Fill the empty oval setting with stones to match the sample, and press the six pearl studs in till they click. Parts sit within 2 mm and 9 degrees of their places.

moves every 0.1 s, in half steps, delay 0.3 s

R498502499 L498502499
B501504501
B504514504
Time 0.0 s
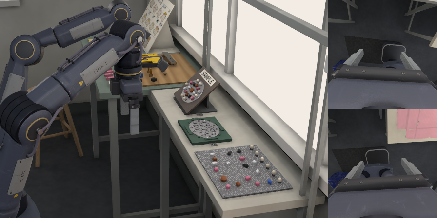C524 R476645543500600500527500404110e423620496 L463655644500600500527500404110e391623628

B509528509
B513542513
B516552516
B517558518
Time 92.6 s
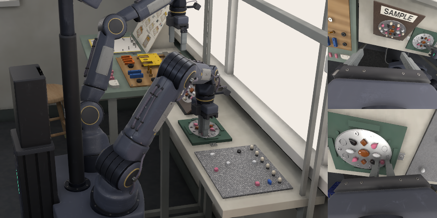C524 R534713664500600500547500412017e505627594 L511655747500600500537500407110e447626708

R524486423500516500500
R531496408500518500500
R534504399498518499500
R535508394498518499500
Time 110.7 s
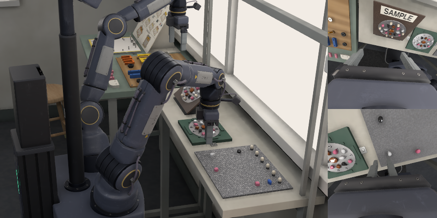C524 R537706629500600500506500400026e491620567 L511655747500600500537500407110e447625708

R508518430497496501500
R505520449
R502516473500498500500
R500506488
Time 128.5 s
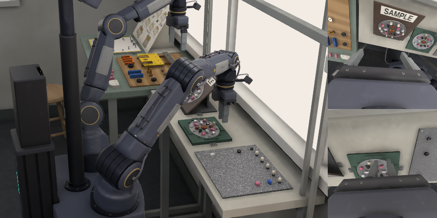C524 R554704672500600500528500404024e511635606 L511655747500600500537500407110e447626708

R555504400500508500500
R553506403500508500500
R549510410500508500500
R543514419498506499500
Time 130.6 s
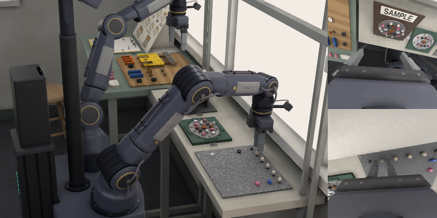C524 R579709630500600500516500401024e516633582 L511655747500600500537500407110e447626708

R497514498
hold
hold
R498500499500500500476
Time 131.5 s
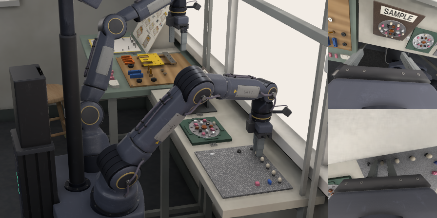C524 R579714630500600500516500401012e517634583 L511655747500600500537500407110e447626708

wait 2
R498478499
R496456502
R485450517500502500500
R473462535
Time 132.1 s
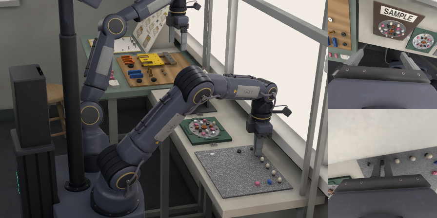C524 R579714630500600500516500401010e517634583 L511655747500600500537500407110e447626708

R459474559500502500500e504504528
R448486576
R441496588500502500500
R435500594
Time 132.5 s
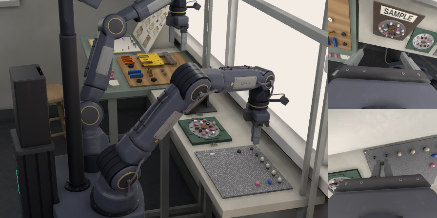C524 R575705635500600500515500401010e515632584 L511655747500600500537500407110e447626708

R433502597500502500500
R434502596
R439508591503504499500
R447514578
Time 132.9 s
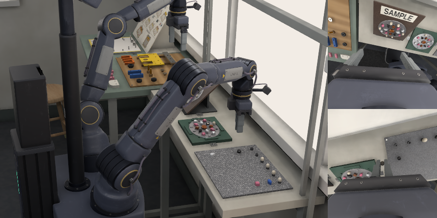C524 R561704656500600499514499401010e512632595 L511655747500600500537500407110e447625708

R459520559
R468524544500502500500
R483526520
R491526506
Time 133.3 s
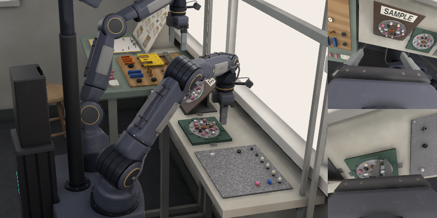C524 R550706674500600500512500401010e510634605 L511655747500600500537500407110e447625708

R498518496
hold
R499500497
hold
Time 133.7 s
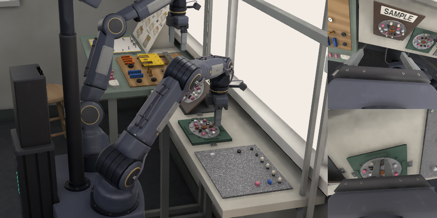C524 R548711677500600500511500401010e510635608 L511655747500600500537500407110e447625708

hold
hold
hold
R499500497
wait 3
R498504496
R499506494
R499510494
R498510496
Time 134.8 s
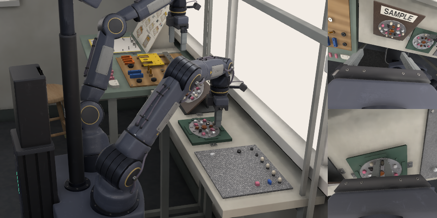C524 R548711677500600500511500401010e510635608 L511655747500600500537500407110e447625708

hold
R499504497
hold
hold
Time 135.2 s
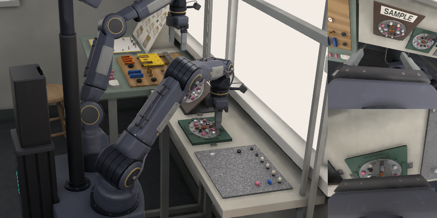C524 R548712676500600500511500401010e510635608 L511655747500600500537500407110e447625708

hold
R497506498
R497512498
R497516498
R497518498
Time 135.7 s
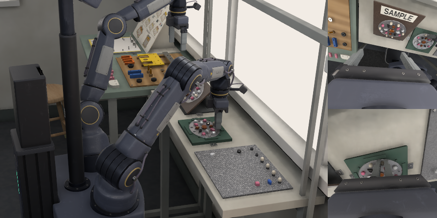C524 R549713676500600500511500401010e510635608 L511655747500600500537500407110e447625708

hold
hold
R498504496
R498496496
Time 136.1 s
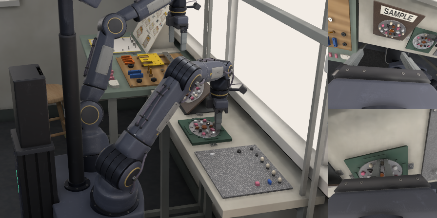C524 R548713676501600500511500401010e510635608 L511655747500600500537500407110e447625708

R498494496
hold
hold
hold
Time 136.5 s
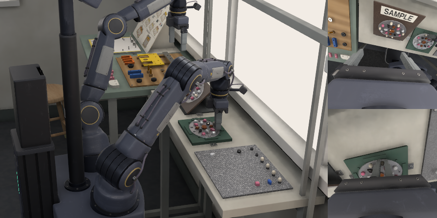C524 R548713676500600500511500401010e510635608 L511655747500600500537500407110e447625708

R498500499
R498502499500500500510
R498502496500500500505
hold
hold
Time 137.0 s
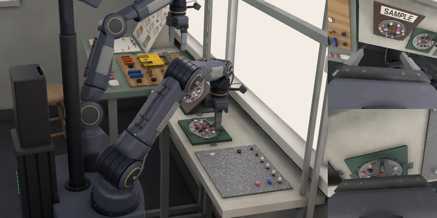C524 R548713676500600500511500401010e510635608 L511655747500600500537500407110e447625708

hold
hold
R498498499
R498480499
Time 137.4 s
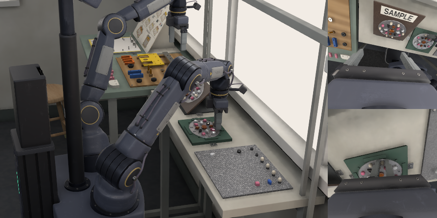C524 R548713676500600500511500401015e510635608 L511655747500600500537500407110e447625708

R500462496500500500509
R508458479
R518468459
R532482437
R541490419500502500500
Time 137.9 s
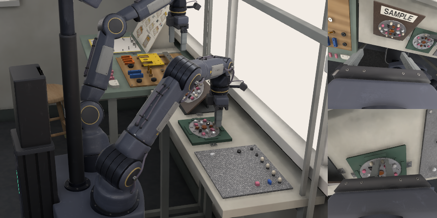C524 R549708676500600500511500401015e509634606 L511655747500600500537500407110e447625708

R547498409
R551502402
R552506401500502500500
R554506394
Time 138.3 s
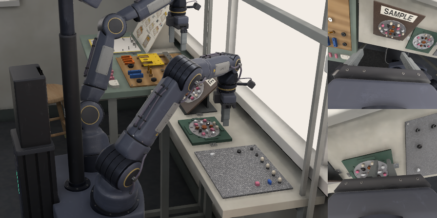C524 R555704664500600500510500401024e510631599 L511655747500600500537500407110e447625708

R550506399e522512457
R552506401
R549508410500502500500
R544514417
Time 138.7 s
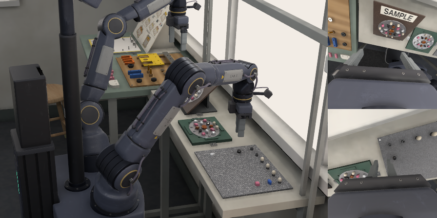C524 R566705644500600500509500400024e511630587 L511655747500600500537500407110e447625708

R533520436
R521522454
R510516473
hold
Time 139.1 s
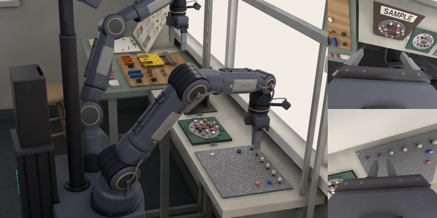C524 R578707623500600500508500400024e513631577 L511655747500600500537500407110e447626708

R498500499500502500500
hold
hold
hold
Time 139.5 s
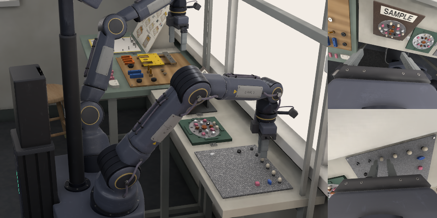C524 R580709618500600500508500400024e514632576 L511655747500600500537500407110e447626708

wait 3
R497500501
hold
hold
R497502498
R497508498
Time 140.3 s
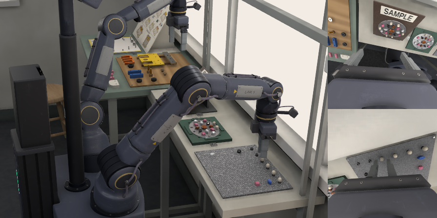C524 R580709619500600500507500400024e514632576 L511655747500600500537500407110e447626708

R498520499
R498526499
R498524499
R498516499
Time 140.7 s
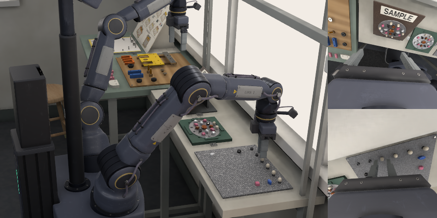C524 R580710619500600500507500400024e514632576 L511655747500600500537500407110e447626708

R496508500
hold
hold
R498502499500500500476
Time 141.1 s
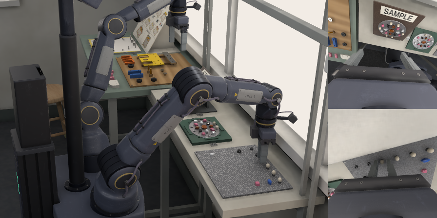C524 R580715619500600500507500400024e515633577 L511655747500600500537500407110e447626708

hold
hold
hold
hold
hold
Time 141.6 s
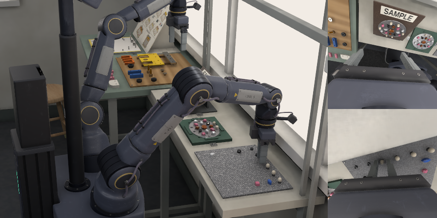C524 R580715619500600500507500400024e515633577 L511655747500600500537500407110e447626708

hold
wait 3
R498476499
R496454500
R484450514
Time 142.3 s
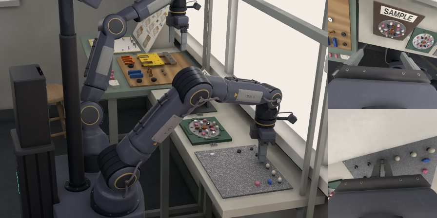C524 R580715619500600500507500400010e515633577 L511655747500600500537500407110e447626708

R470464529
R454476547
R441484558
R432492568
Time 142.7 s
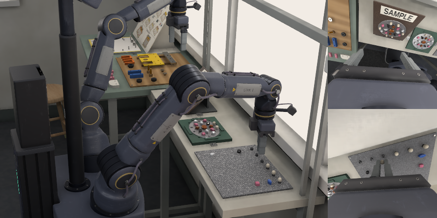C524 R578707621500600500507500400010e513631577 L511655747500600500537500407110e447626708

R429498573
R427502577
R428502575500502500500
R426502574
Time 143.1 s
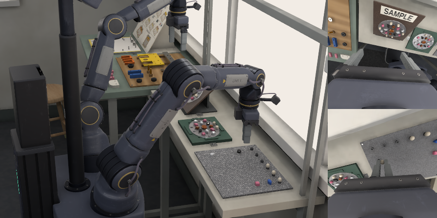C524 R566704634500600500507500400010e509628580 L511655747500600500537500407110e447626708

R426502574
R426502579
R428502575
R425502576
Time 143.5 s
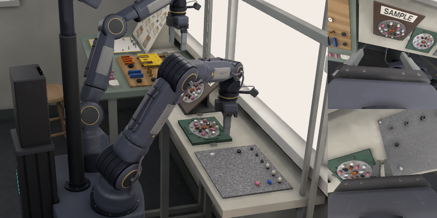C524 R549704652500600500506500400010e505626588 L511655747500600500537500407110e447626708

R426502574e500512554
R434508569e502516553
R441514562
R452520548500502500500
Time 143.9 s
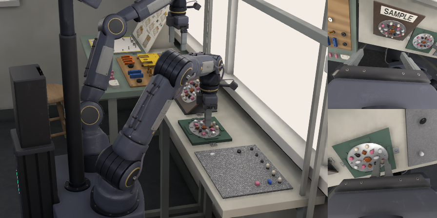C524 R534704668500600500506500400010e502626598 L511655747500600500537500407110e447626708

R465524535
R481526516
R491526504
R499516497
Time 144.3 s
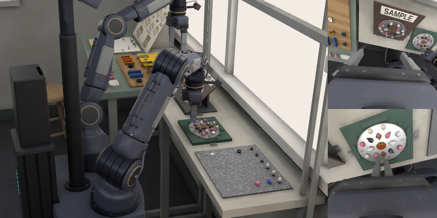C524 R524708679500600499505499400010e501628606 L511655747500600500537500407110e447626708

hold
hold
hold
hold
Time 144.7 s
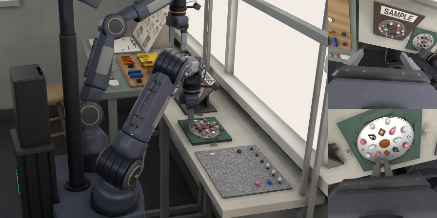C524 R523711680500600500505500400010e501629607 L511655747500600500537500407110e447626708

hold
hold
R498500496
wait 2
R499502497
hold
R499504497
R498506499
R498510499
R499510497
R498508496
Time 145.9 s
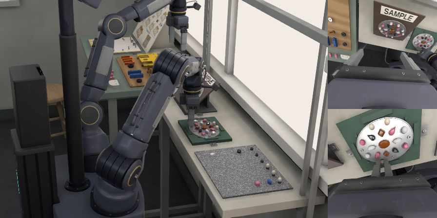C524 R523712680500600500505500400010e501629607 L511655747500600500537500407110e447626708

hold
hold
hold
R499506497
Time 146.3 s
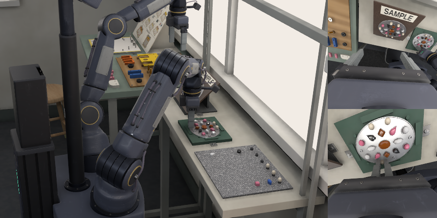C524 R523713680500600500505500400010e501629607 L511655747500600500537500407110e447626708

R499512497
R499516497
R499518497
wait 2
R499506497
R498496496
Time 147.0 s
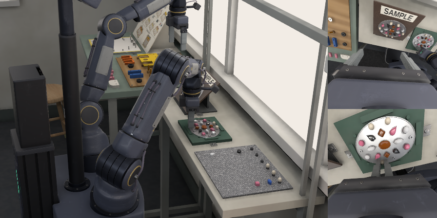C524 R523714680500600500505500400010e501629608 L511655747500600500537500407110e447626708

hold
R498496496
hold
hold
hold
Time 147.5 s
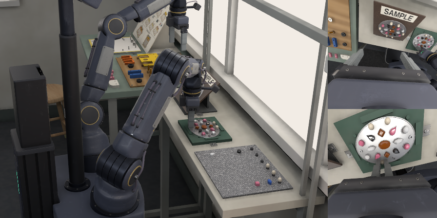C524 R523713680500600500505500400010e501629607 L511655747500600500537500407110e447626708

R499500497501500498510
R499500497501500498505
R499500497500500500500
hold
R498502499
hold
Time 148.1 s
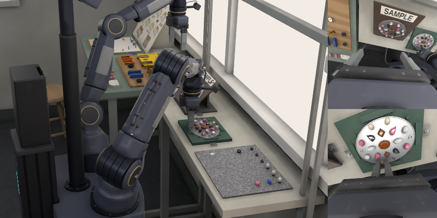C524 R523713679500600500506500400017e501629607 L511655747500600500537500407110e447626708

R498498499
R499480497
R499462494500500500509
R510458480
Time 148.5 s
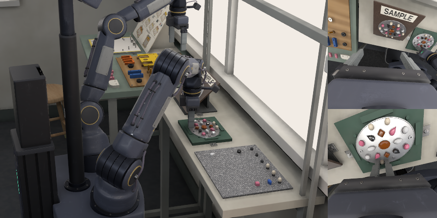C524 R523713680500600500506500400015e501629607 L511655747500600500537500407110e447626708

R523466463
R538480442
R549490424
R556496413
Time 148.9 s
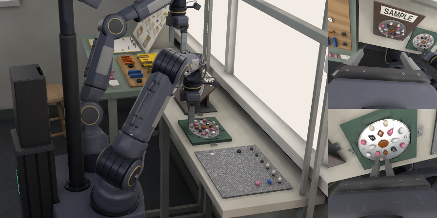C524 R524707678500600500506500400015e500628605 L511655747500600500537500407110e447626708

R562500407
R564502403500498500500
R563504405
R563504405
